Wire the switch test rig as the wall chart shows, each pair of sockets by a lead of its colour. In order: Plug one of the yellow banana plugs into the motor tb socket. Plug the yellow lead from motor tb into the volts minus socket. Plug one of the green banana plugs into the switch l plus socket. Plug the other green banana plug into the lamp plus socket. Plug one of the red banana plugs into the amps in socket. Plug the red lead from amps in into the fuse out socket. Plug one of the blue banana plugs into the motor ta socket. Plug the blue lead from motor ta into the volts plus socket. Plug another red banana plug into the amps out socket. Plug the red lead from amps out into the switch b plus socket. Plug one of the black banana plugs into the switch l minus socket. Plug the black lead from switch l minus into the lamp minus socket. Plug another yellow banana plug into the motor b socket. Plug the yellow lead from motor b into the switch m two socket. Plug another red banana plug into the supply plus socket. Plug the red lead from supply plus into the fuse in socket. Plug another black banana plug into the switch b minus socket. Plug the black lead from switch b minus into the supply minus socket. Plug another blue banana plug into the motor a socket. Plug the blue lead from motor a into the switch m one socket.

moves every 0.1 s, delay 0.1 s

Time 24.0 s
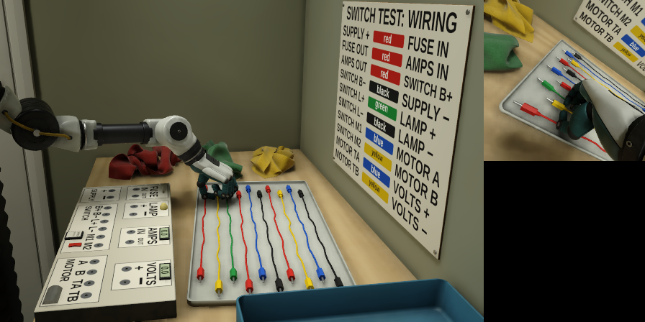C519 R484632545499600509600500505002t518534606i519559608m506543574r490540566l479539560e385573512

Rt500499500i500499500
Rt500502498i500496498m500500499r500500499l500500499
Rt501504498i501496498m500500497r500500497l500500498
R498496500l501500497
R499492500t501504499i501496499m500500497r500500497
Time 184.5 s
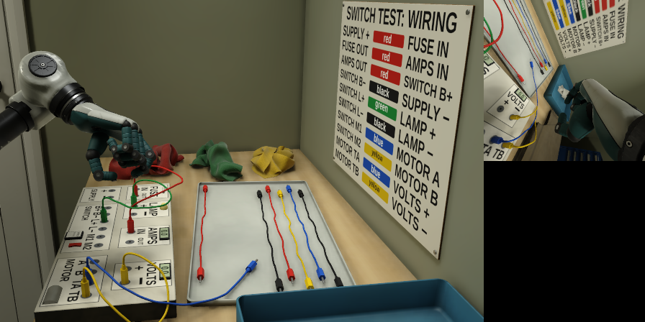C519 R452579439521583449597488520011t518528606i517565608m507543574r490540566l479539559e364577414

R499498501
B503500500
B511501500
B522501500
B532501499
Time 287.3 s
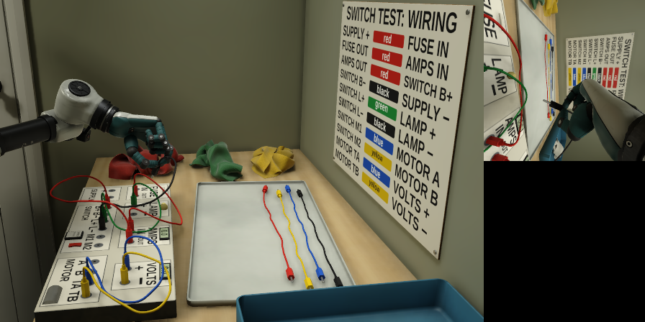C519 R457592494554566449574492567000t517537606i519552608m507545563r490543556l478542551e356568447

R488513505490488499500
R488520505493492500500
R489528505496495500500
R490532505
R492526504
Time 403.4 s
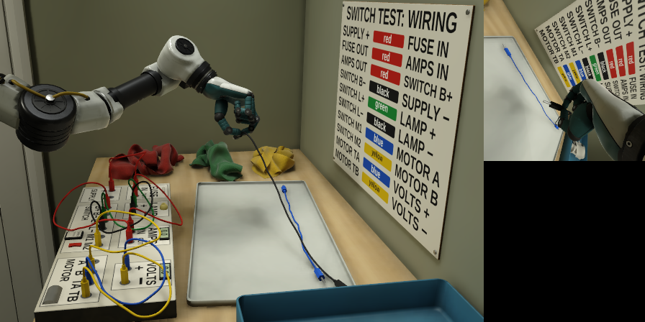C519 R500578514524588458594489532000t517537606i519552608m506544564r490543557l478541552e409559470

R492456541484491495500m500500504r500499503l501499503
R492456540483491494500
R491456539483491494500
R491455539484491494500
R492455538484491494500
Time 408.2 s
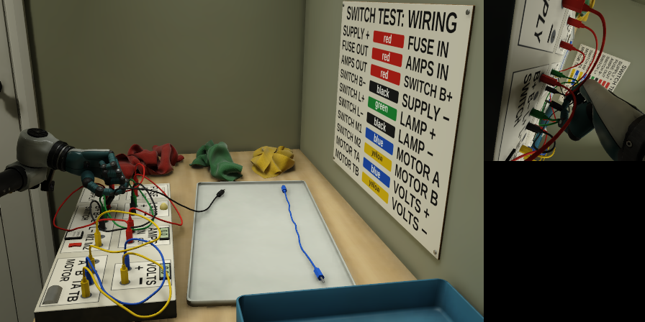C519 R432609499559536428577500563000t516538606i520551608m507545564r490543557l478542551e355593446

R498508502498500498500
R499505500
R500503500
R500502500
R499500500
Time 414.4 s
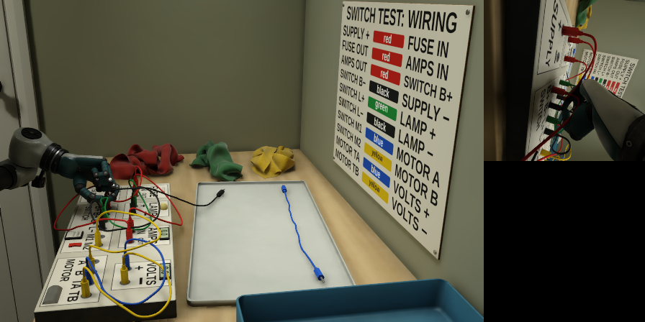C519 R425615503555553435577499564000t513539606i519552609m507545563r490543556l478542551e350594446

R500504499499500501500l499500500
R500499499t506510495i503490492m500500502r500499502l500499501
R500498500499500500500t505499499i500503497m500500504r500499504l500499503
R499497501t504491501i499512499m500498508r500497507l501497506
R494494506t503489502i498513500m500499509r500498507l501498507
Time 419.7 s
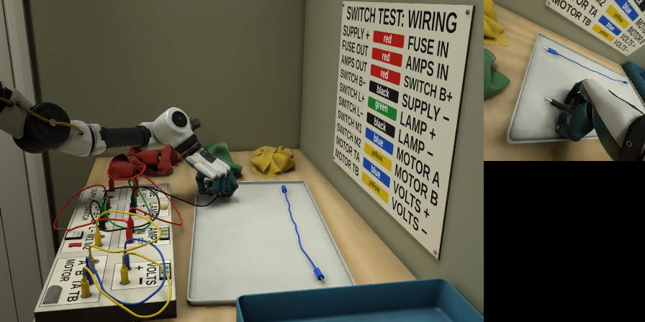C519 R483631549503600508595499469011t517529607i517565608m507543574r490540566l479539559e392573505

hold
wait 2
Rt500504500i500495500
hold
Rt500504500i500495500
Ri500495500
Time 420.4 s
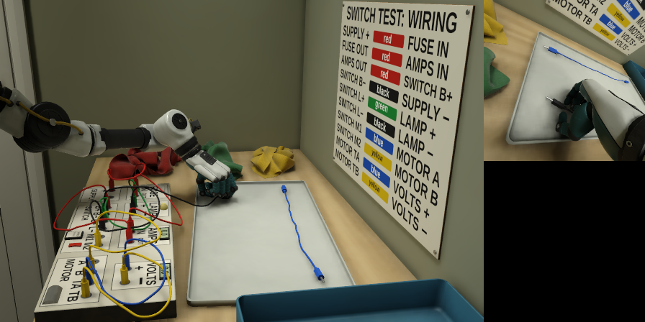C519 R483632548503600508595499469006t517531606i518562608m507543574r490540566l479539559e392573505

Rt500502500i500495500
Rt500498500i500495500
Rt500497500i500495500
Ri500495500
Rt501503499i501498499r500500499
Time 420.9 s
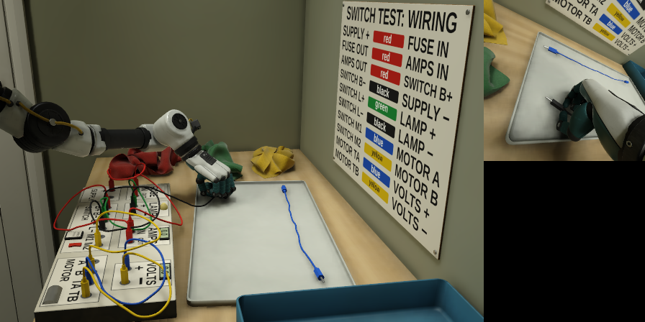C519 R483632548503600508595499469002t517532606i519555608m507543574r490540566l479539559e392573505

Rt501509497i501495496m500500498r500500498l500501498
Rt501513495i502491494m500500497r500500497l501500497
Rt501512494i502491494m500500497r500500497l501500497
R499497500i502491495m500500497r500500497l501501498
R499494500t501511495i502491495m500500497r500500497l500500498
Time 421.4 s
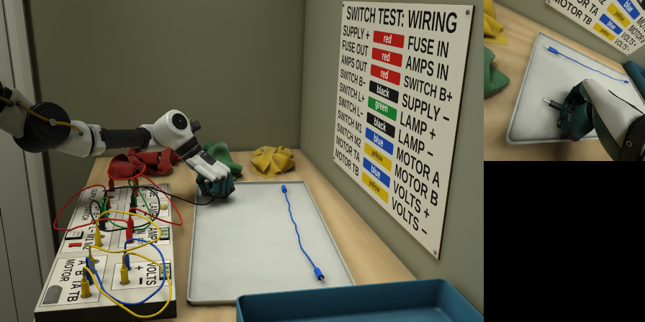C519 R483632548503600508595499469000t518536605i519551607m507544571r490540563l479539557e392573505

R498491500m500500497r500500497l500500498
R498489499i502490494m500500497r500500497l500500498
R499486499t501511494m500500497r500501497l500501498
R499480499
R498478499i502489494m500500497r500501498l500501498
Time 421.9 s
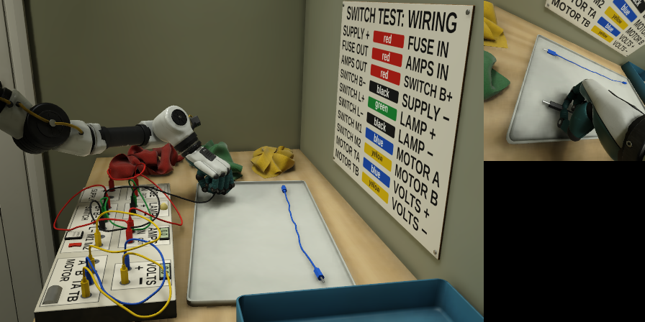C519 R483629549504600508595499469000t517537606i519552607m507544566r490540559l479540553e392573504

R498480499
R498486499
Rt502512494i502489493m500501499r500501499l500501499
hold
hold
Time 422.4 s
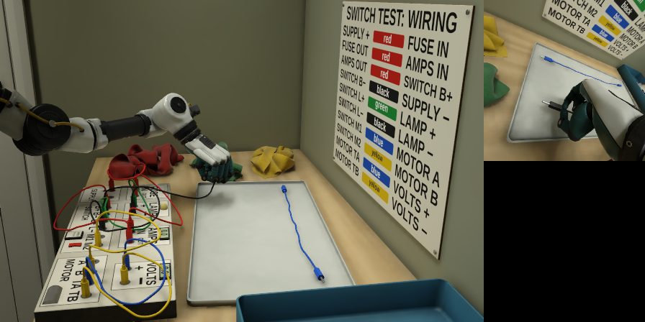C519 R483622548503600508595499469000t517537606i519551608m507544563r490541557l478541551e393573502

R498492499498497499500r499502499
R496486498496494498500
R493478496493490496500
R491474495491487495500
R490471494489484494500
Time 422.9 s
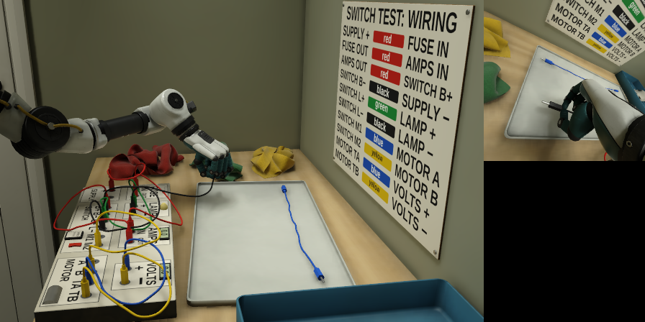C519 R482618548506600503597495476000t517537606i520551608m507545563r490543556l478542551e393575499

R489471494489484495500
R490471494489484495500
R490470495489484494500
R490471495489484494500
R490471495490485495500
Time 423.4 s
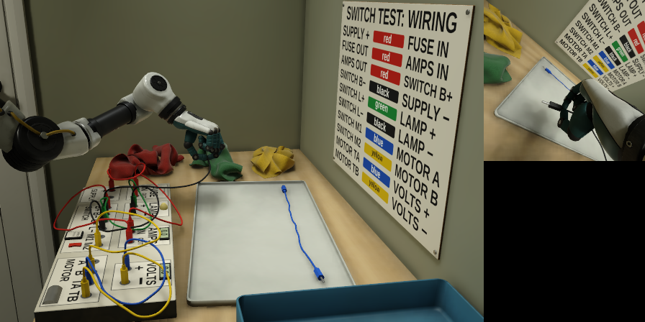C519 R478604544517598488598483506000t517537606i520551608m507545563r490543556l478542551e393578490

R491471495490485495500
R490471495489484494500
R490471495489485494500
R491474495491486495500
R493479496493490497500
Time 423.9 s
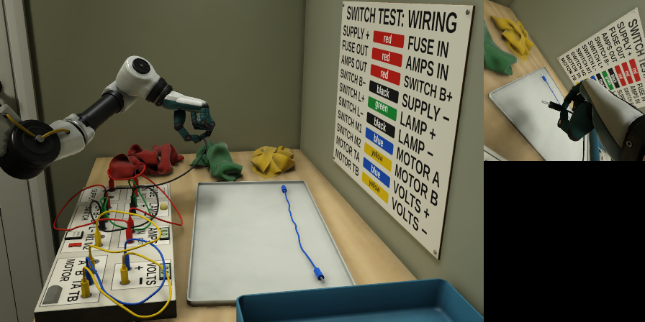C519 R475590541532592476591477535000t517537606i520551608m507545563r490543556l478542551e394578482

R495486498495493498500
R497492499
hold
hold
hold
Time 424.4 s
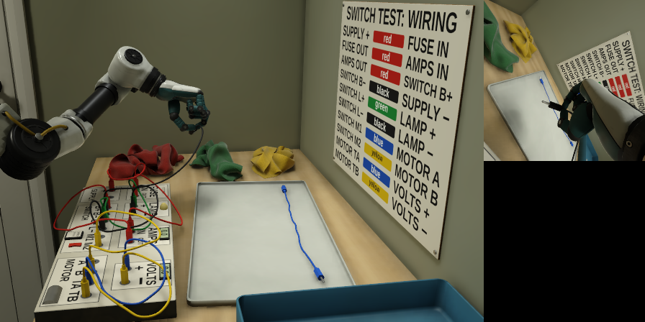C519 R473584540538589473586477546000t517537606i520551608m507545563r490543556l478542551e396577478

B498503500
B492512499
B484524499
B478533499
B475536499
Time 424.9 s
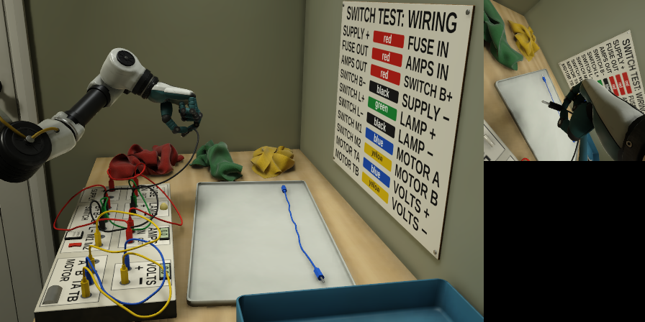C519 R466585539537589473586478546000t517537606i520551608m507545563r490543556l478542551e390577476

B476535498
B480529499
B488518499
hold
hold
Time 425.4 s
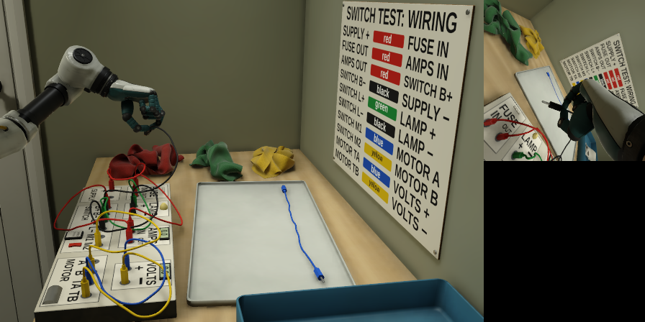C519 R447583533538589473586477545000t517537606i520551608m507545563r490543556l478542551e371576472

hold
hold
hold
hold
hold
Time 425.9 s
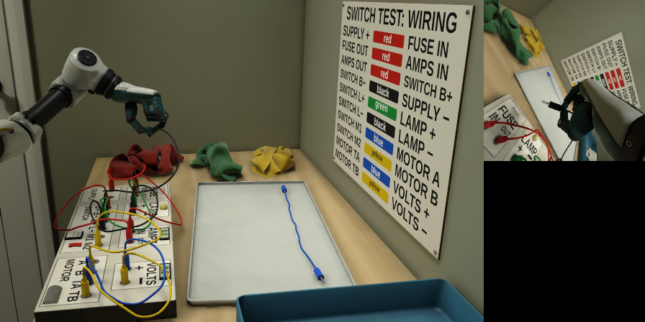C519 R448584534538589473586477546000t517537606i520551608m507545563r490543556l478542551e371577472

hold
hold
hold
hold
R496499499498497499500
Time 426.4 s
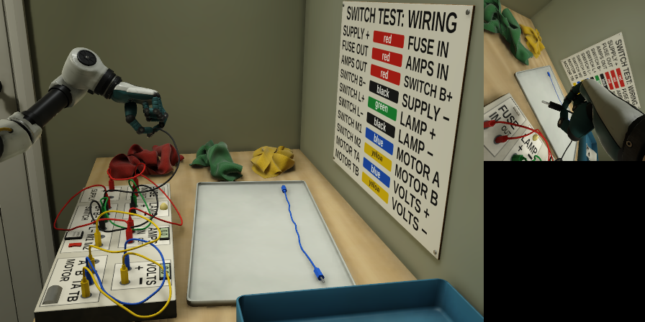C519 R448584534537589473586478546000t517537606i520551608m507545563r490543556l478542551e371577472

R495501498496494498500
R493503496493489496500
R492504495491486495500
R490506495490485494500
R490506495489485494500
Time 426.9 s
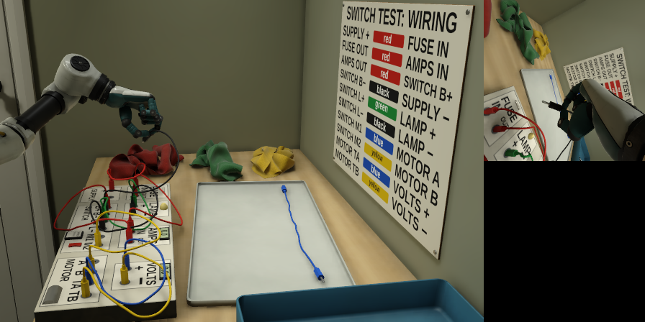C519 R446586533547583471576479561000t517537606i520551608m507545563r490543556l478542551e370577466

R490506495489484494500
R490505496490484494500
R490506496490484495500
R490506495489484495500
R490506495489485495500
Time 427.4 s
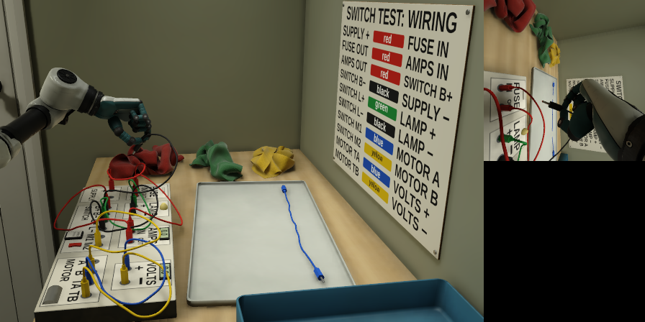C519 R442589530563572471555485582000t517537606i520551608m507545563r490543556l478542551e369575453

R490507495490485494500
R491507496490485494500
R490509496491486495500
R490515497492489497500
R489522498494492498500
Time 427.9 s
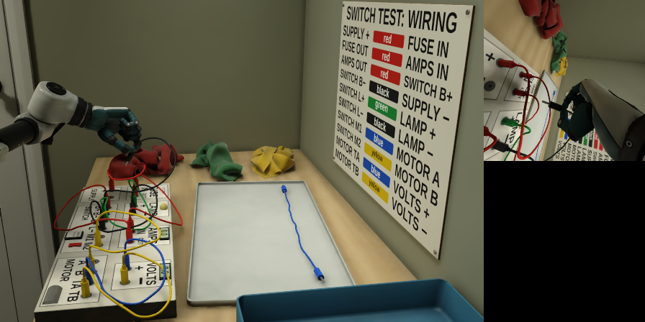C519 R438594528576561477531496595000t517537606i520551608m507545563r490543556l478542551e370569441

R489528499497495499500
R489531500
R491525500
R493516500
R496507500
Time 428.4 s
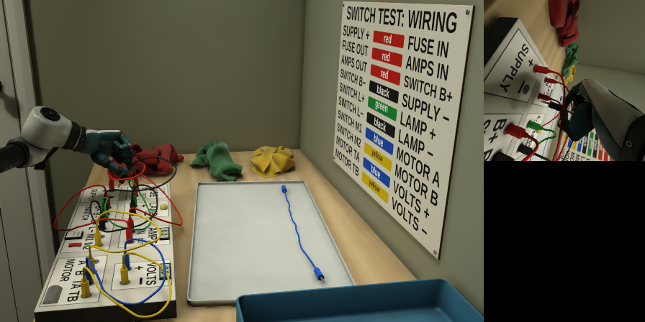C519 R434607528578559480525500597000t517537606i520551608m507545563r490543556l478542551e361578441

hold
hold
hold
hold
R500498501
R500498502
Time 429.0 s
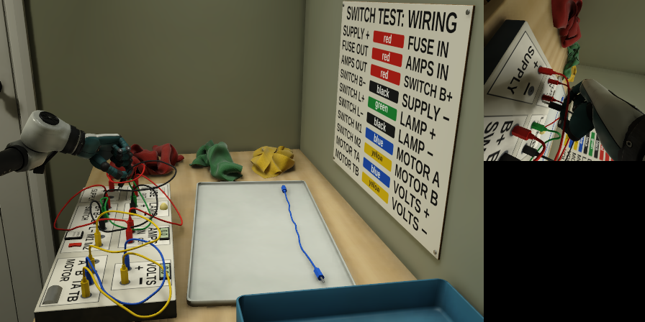C519 R433608527578559480525500597000t517537606i520551608m507545563r490543556l478542551e360579441

hold
hold
hold
R494503503501500503500
R490508504502500506500
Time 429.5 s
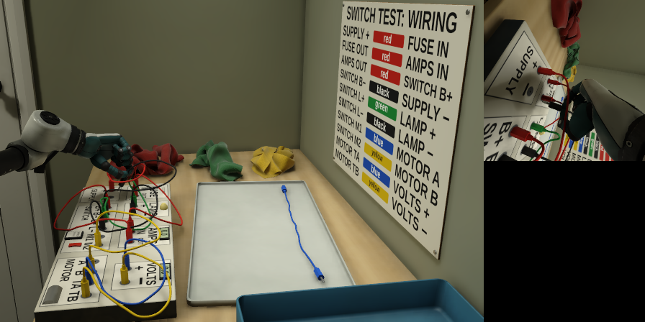C519 R433609528577560480525500597000t517537606i520551608m507545563r490543556l478542551e359580442

R489510505502500507500
R492509504501500506500
R495507502
R498505500
R499504500
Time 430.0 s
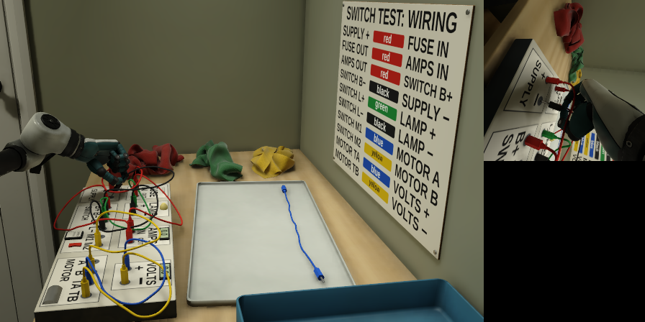C519 R430614530572567481525500597000t517537606i520551608m507545563r490543556l478542551e357582443

R499502501
R498501501
R497499501
R494497500500500498500
R492496500499500496500
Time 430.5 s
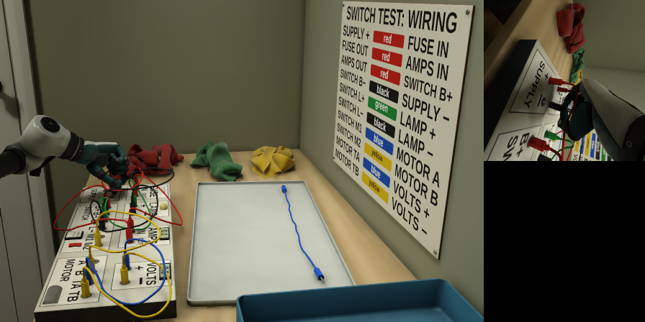C519 R429615530572566481525500597000t517537606i520551608m507545563r490543556l478542551e356583443

R491496500499500495500
R491496501498500495500
R491497501498500495500
R491498501499500495500
R491498501499500495500
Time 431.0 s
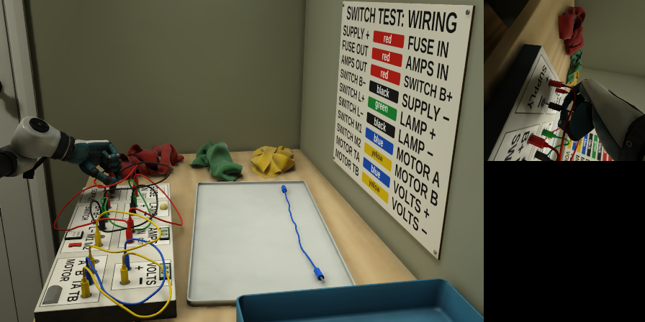C519 R426613530578560480525500597000t516537606i520551608m507545563r490543556l478542551e351586444

R491499500499500495500
R491500500498500495500
R491500500498500496500
R494500501
R497500501500500499500
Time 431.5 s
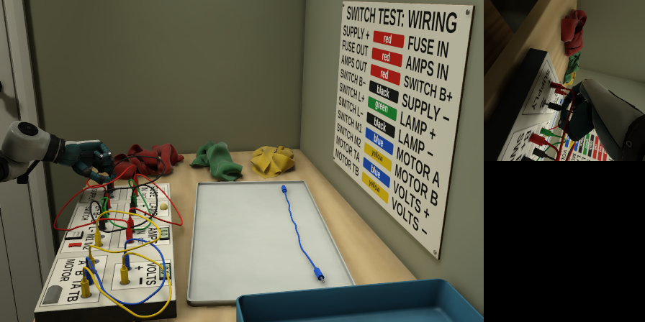C519 R422612530582553479525500597000t516537606i519552609m507545563r490543556l478542551e346589445

hold
hold
R498500500
R498501500t503515492i503486490
R498503499t503516491i503485489
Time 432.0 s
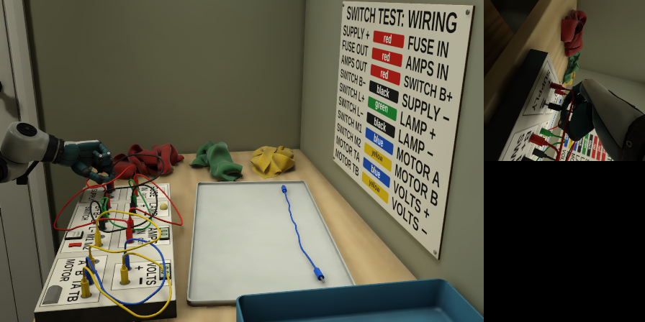C519 R422612530583552479525500597000t516537606i519552609m507545563r490543556l478542551e345590445

R499506498
R499509498
R499511498
R500510498
R500511497
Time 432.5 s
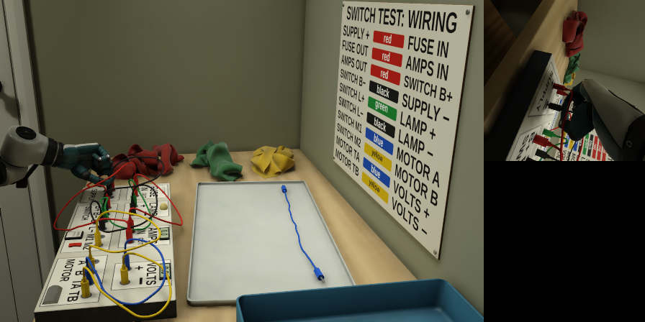C519 R422614530583552480525499597000t515537606i519552609m507545563r490543556l478542551e344590445

R500512497
R500513497
hold
hold
hold
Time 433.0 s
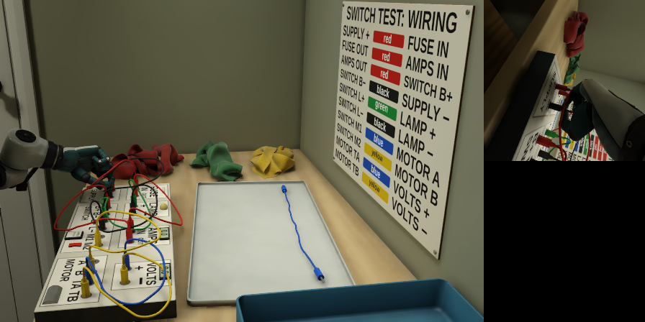C519 R422615529583552480524498597000t515537606i519552609m507545563r490543556l478542551e344590444

hold
R501503499499501500500t504514492i503487490m499500501r500500501l500500501
R500499499499500500500t503506496i501497495m499499505r500500503l501498504
R500498500499500499500t502496500i499509498m500499510r500498507l501498506
R498497501t502491500i499512499m500500506r500498508l501498506
R491493503t500490501i498513500m500500503l500499504
R484488505t500494501i499510501m500500502r500499503l500499503
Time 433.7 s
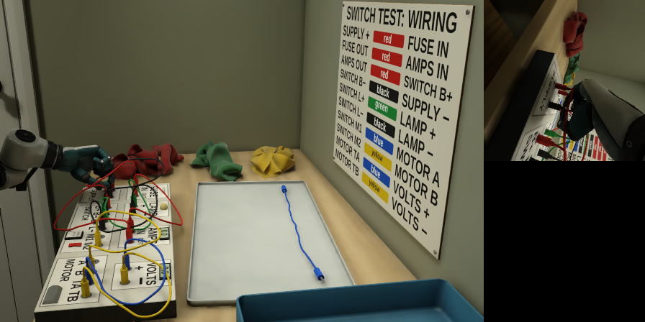C519 R422615529583552481524498597002t517534606i518559606m507544571r490541562l479540556e344589443

R478479507i499507501m500499503l500500502
R477470507m500500503r500500501
R482460505500501500500t500501500i500499501r500500501
R490454502501502501500i500496500
R501455498504505503500
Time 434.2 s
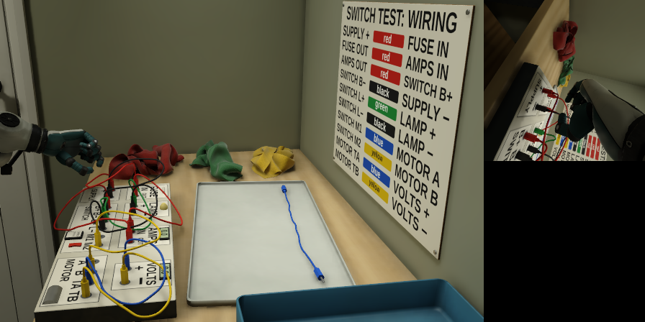C519 R413604532583552480524498597013t517528607i517569608m506543574r490540566l478539560e339592446

R511460495506508505500
R520467493508511507500i500499500
R524471492510513508500
R525474491510514508500
R524475491510513507500
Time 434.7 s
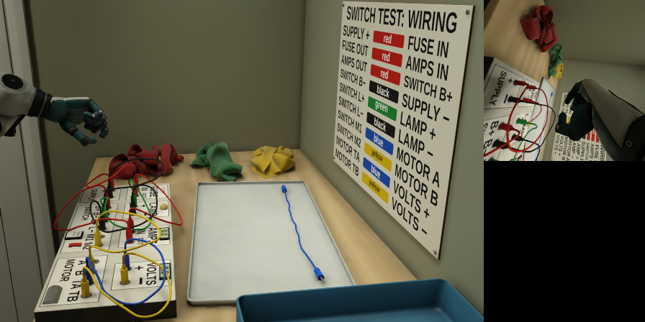C519 R419586529575562475538490592010t517529607i517565608m506543574r490540566l478539560e358582445

R518481493508510506500
R511487496505506504500
R504493499502503502500
hold
hold
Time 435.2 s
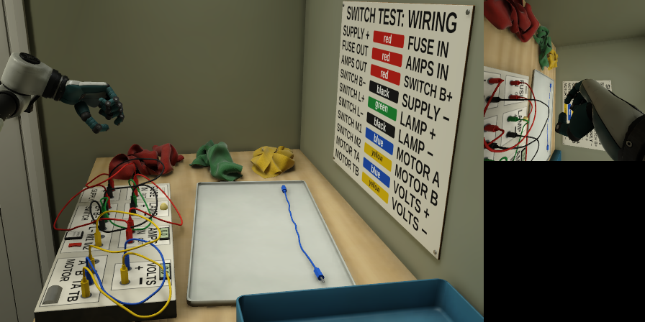C519 R427578525565571473553484584010t517529607i517565608m506543574r490540566l478539560e377559439

hold
hold
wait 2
R498500502
hold
hold
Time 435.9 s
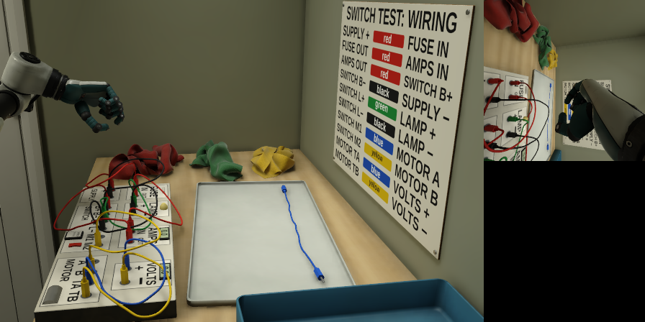C519 R427578525565571473553484584010t517529607i517565608m506543574r490540566l478539560e376560439

hold
hold
B504498500
B511495500
B520491500
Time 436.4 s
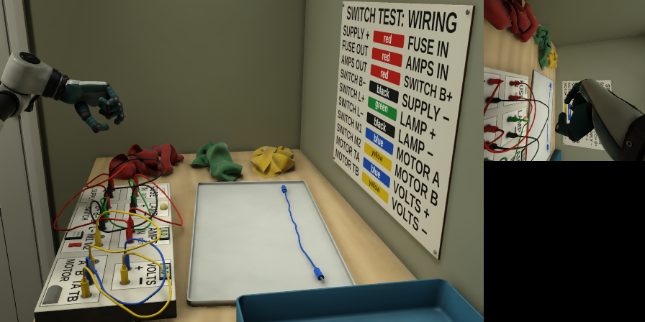C519 R427578526565571473553484583010t517529607i517565608m506543574r490540566l478539560e376561440

B528487500
B535484500
B540481500
B545479500
B548477500
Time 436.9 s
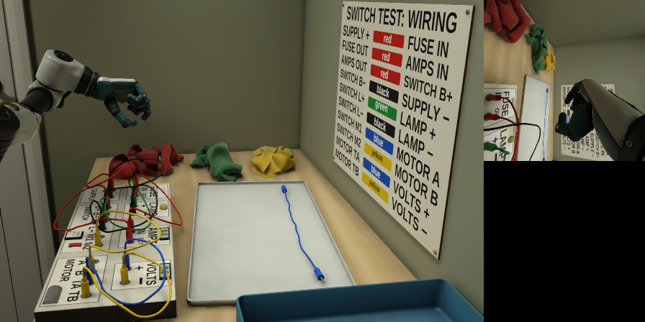C519 R442579539565571473553484584010t517529607i517565608m506543574r490540566l478539560e389561452

B550476500
B550477500
B550477500
B547478500
B544479500
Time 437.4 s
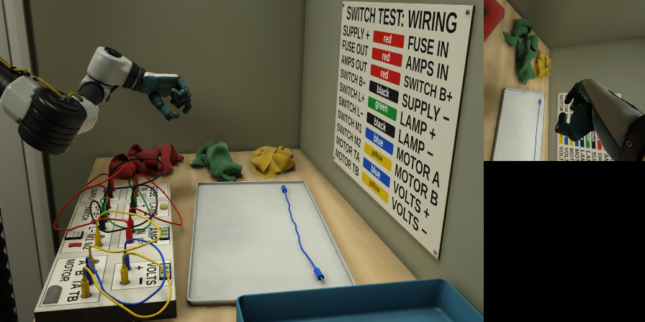C519 R465579559565571472553484584010t517529607i517565608m506543574r490540566l478539560e412561471

B539482500
B533485500
B526488501
B518491501
B510495500
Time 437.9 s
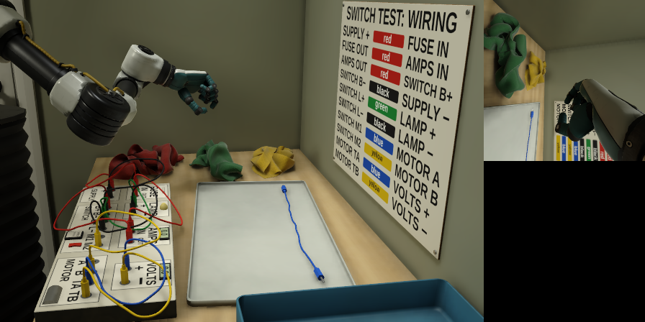C519 R480579573565571473553485584010t517529607i517565608m506543574r490540566l478539560e428561486

hold
hold
hold
hold
hold
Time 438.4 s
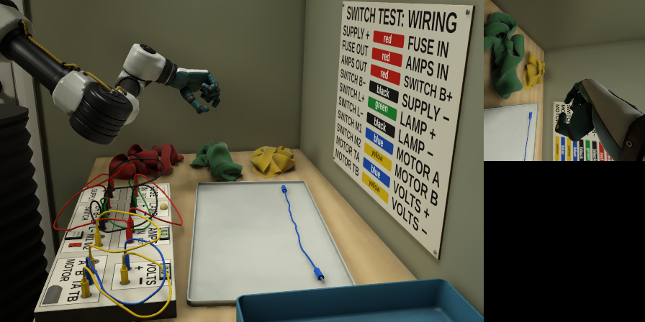C519 R480578573565571473553484584010t517529607i517565608m506543574r490540566l478539560e430561488

hold
hold
hold
R503502499502502501500
R509507497504505503500
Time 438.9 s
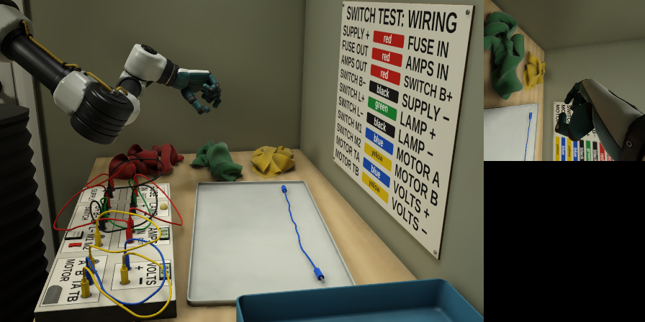C519 R481579573565571473553484583010t517529607i517565608m506543574r490540566l478539560e430561488

R516513494507509505500
R521517493509512507500
R524519491510513508500
R525520491511513508500
R524519490511513508500
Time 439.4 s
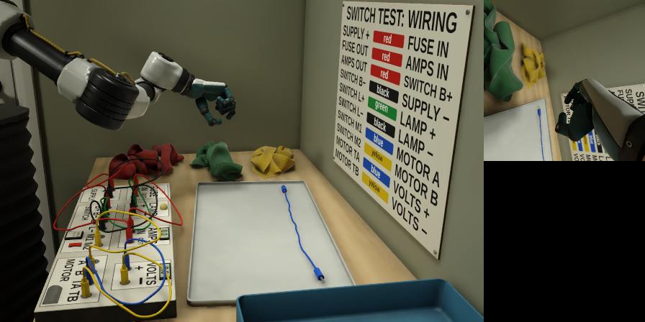C519 R490587569551581473568480570010t517529607i517565608m506543574r490540566l478539560e434553486

R524520490511513508500
R524519490510513508500
R524520491510513508500
R524519491510513508500
R524519490511513508500
